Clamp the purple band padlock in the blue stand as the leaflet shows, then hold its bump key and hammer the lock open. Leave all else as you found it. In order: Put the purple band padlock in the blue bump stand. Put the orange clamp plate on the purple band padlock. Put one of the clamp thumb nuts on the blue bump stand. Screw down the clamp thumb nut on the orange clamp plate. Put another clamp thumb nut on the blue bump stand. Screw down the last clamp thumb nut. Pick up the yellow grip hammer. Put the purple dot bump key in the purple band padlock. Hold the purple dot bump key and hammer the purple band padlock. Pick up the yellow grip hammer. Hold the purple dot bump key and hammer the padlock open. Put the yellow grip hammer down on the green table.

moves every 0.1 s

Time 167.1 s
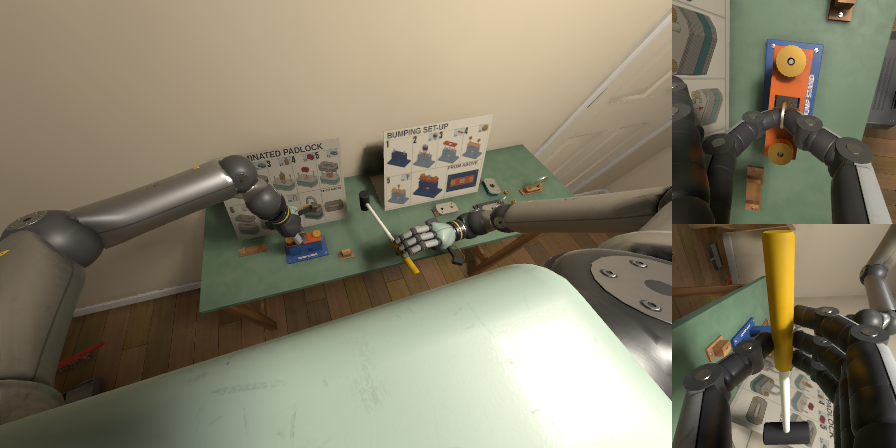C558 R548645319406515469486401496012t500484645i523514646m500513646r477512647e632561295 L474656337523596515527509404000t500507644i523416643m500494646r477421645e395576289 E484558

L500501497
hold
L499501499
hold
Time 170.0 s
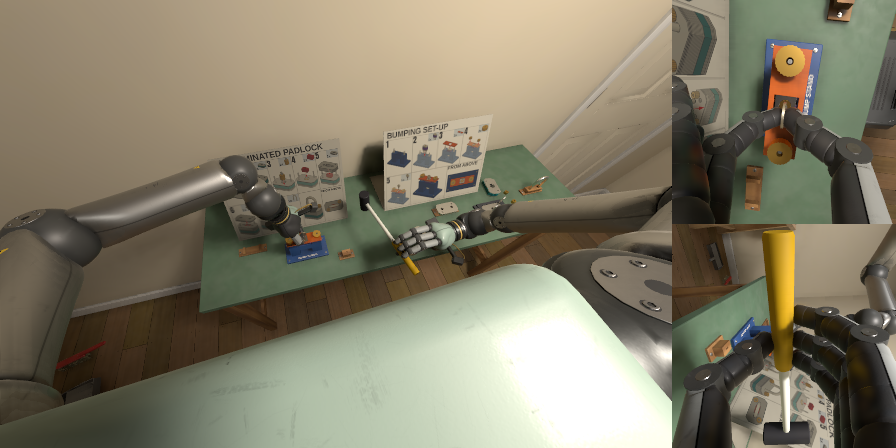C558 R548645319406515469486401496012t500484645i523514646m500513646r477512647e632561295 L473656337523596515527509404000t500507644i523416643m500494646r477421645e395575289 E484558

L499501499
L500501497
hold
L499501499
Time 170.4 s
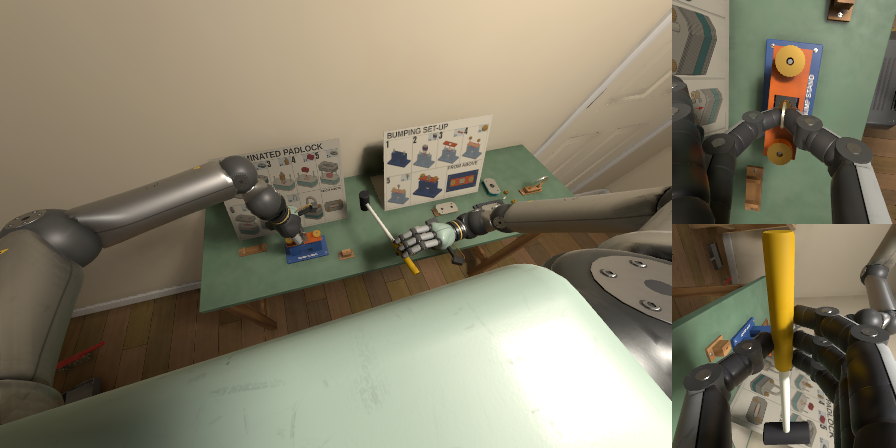C558 R548645319406515469486401496012t500484645i523514646m500513646r477512647e632561295 L474656337523596515527509404000t500507644i523416643m500494646r477421645e395575289 E484558

hold
hold
L499499498
L499496498
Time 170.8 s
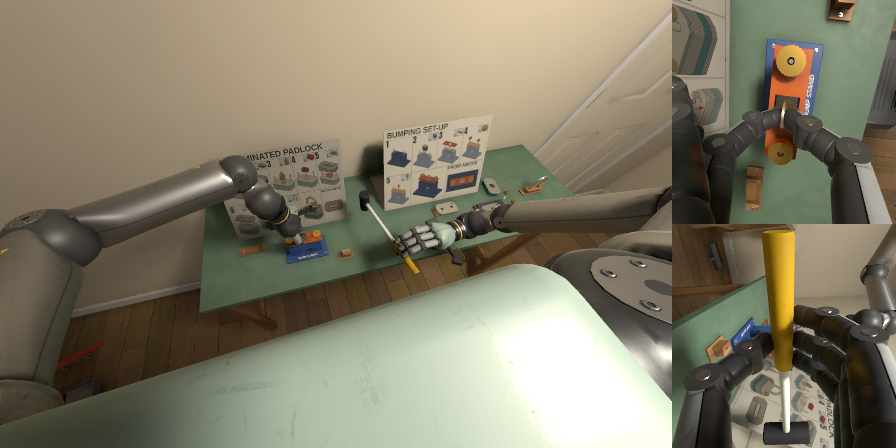C558 R548645319406515469486401496012t500484645i523514646m500513646r477512647e632561295 L473656337523596515527509404000t500507644i523416643m500494646r477421645e395575289 E484558

L500495499
L500494499
hold
hold
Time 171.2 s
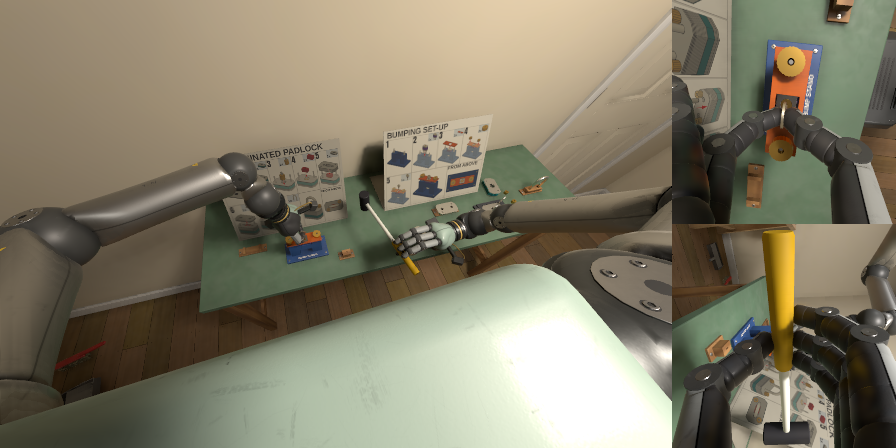C558 R548645319406515469486401496012t500484645i523514646m500513646r477512647e632561295 L474654337523596515527509404000t500507644i523415643m500494646r477421645e395574289 E484558

hold
L499501499
hold
L500502499
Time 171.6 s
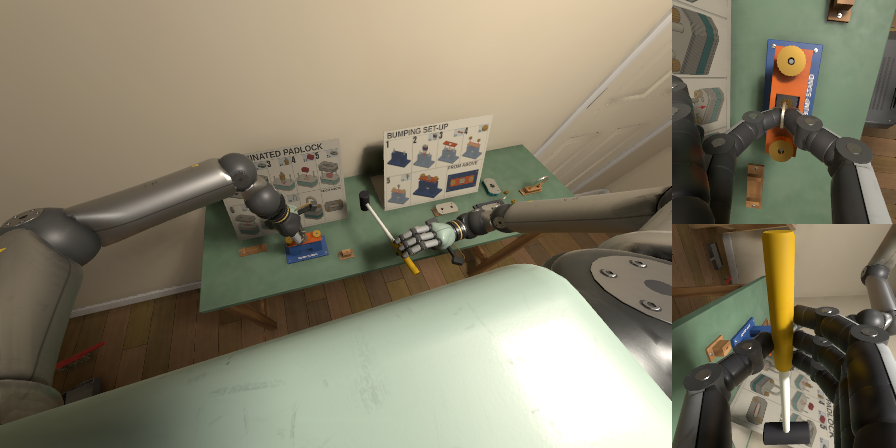C558 R548645319406515469486401496012t500484645i523514646m500513646r477512647e632561295 L473655337523596515527509404000t500507644i523415643m500494646r477421645e395574289 E484558

hold
L500501498
L500500497
L499500498
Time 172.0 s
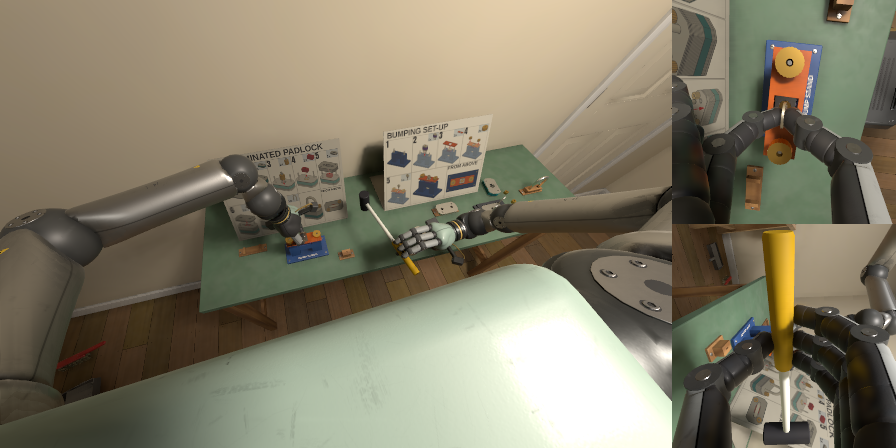C558 R548645319406515469486401496012t500484645i523514646m500513646r477512647e632561295 L474655337523596515527509404000t500507644i523415643m500494646r477421645e395575289 E484558

L498499500
L499499499
L500500497
L500500498
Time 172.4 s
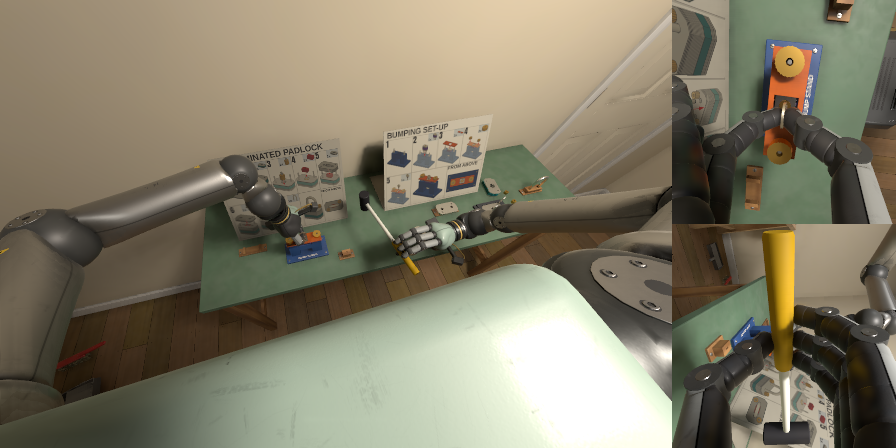C558 R548645319406515469486401496012t500484645i523514646m500513646r477512647e632561295 L474656337523596515527509404000t500507644i523415643m500494646r477421645e395575289 E484558

L499500500
L499500499
L499500497
L499500498
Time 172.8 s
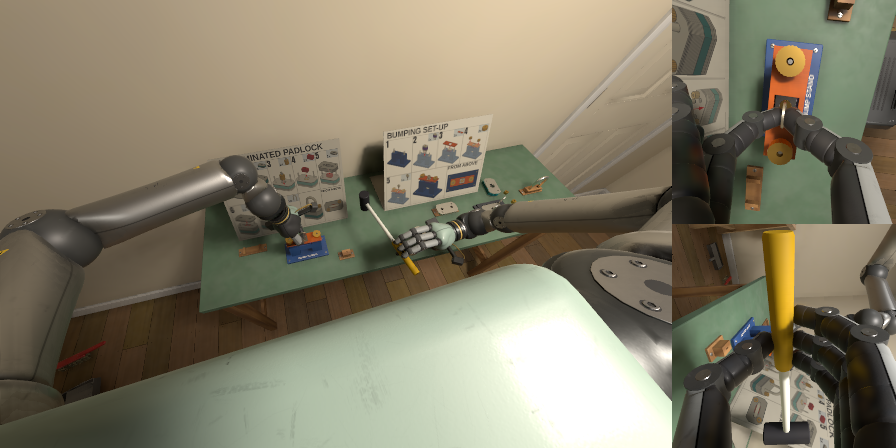C558 R548645319406515469486401496012t500484645i523514646m500513646r477512647e632561295 L474656337523596515527509404000t500507644i523415643m500494646r477421645e395575289 E484558

L499500500
L500500498
L500501497
hold
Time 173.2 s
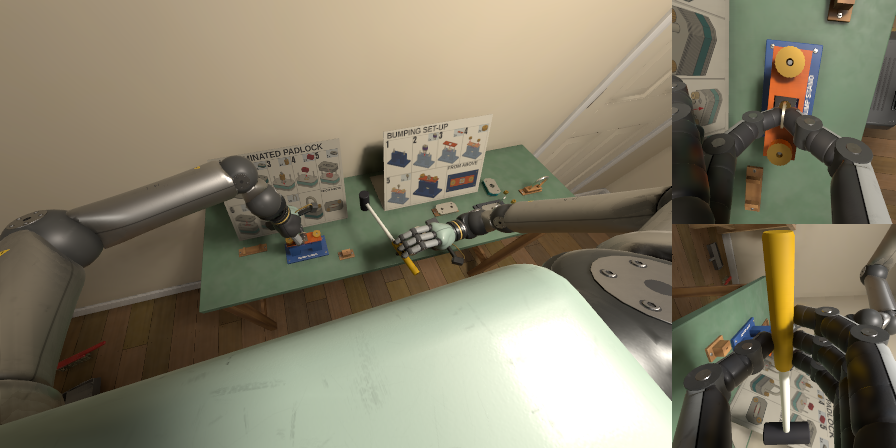C558 R548645319406515469486401496012t500484645i523514646m500513646r477512647e632561295 L474656337523596515527509404000t500507644i523415643m500494646r477421645e395575289 E484558

Ri500490497m500481490r500492497 L499501499
hold
hold
L499499498
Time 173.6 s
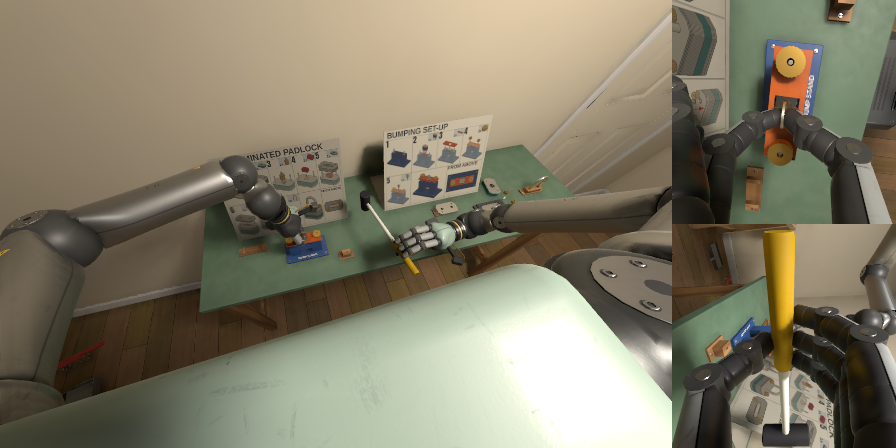C558 R548645319406515469486401496011t500483645i523514646m500513646r477512647e632561295 L474656337523596515527509404000t500507644i523415643m500494646r477421645e395575289 E484558

L499496498
L499495499
L499494499
hold
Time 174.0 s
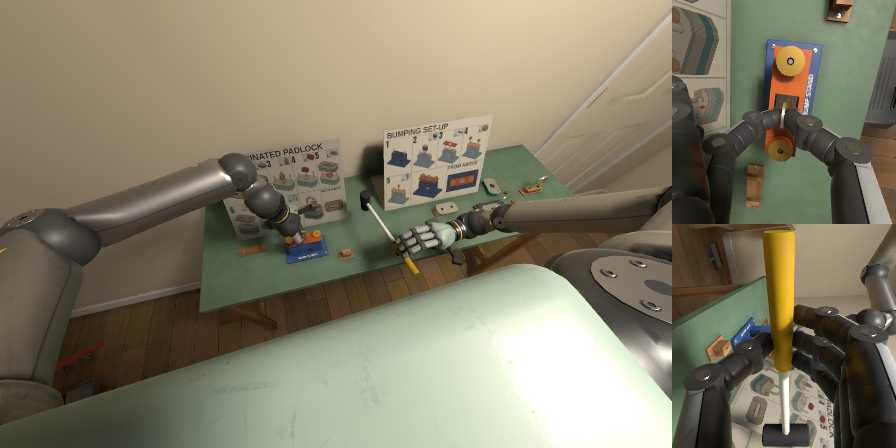C558 R548645319406515469486401496012t500483645i523514646m500513646r477512647e632561295 L473654337523596515527509404000t500507644i523415643m500494646r477421645e395575289 E484558

hold
hold
L500500499499500499500
L500501499
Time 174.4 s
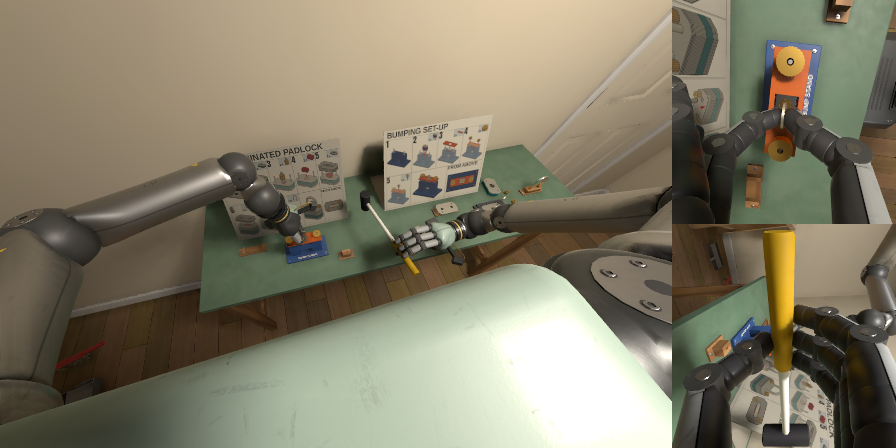C558 R548645319406515469486401496012t500483645i523514646m500513646r477512647e632561295 L474654337523596514527508404000t500507644i523415643m500494646r477421645e395575289 E484558

L499502500
L498502500
L499501498
L500500496
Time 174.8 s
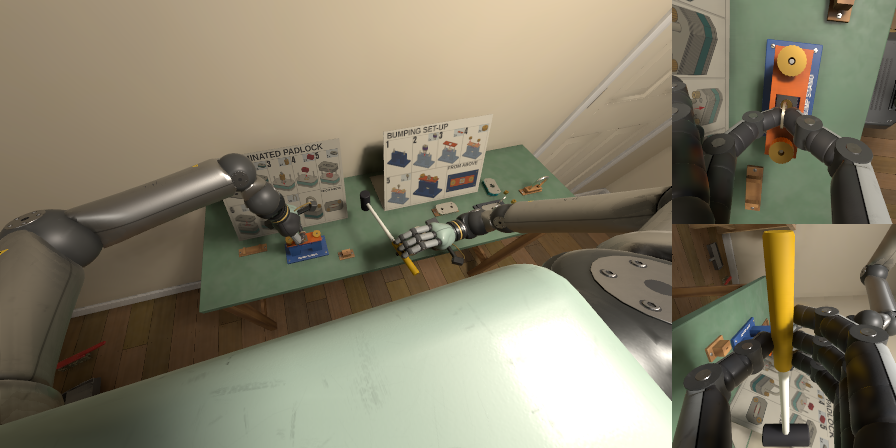C558 R548645319406515469486401496012t500483645i523514646m500513646r477512647e632561295 L473655337524596514527508404000t500507644i523415643m500494646r477421645e395575289 E484558

L499499497
L498499500
L499499499
L500500497
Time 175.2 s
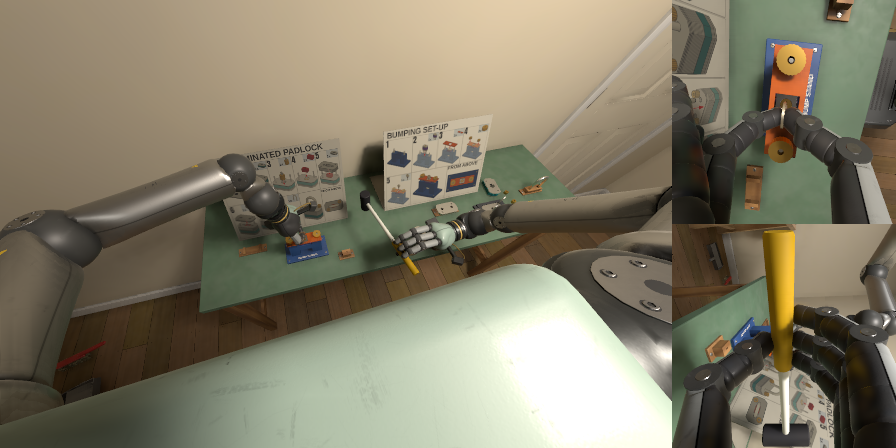C558 R548645319406515469486401496012t500483645i523514646m500513646r477512647e632561295 L473655337524596514527508404000t500507644i523415643m500494646r477421645e394575289 E484558

L500500498
L499500500
L499500499
hold
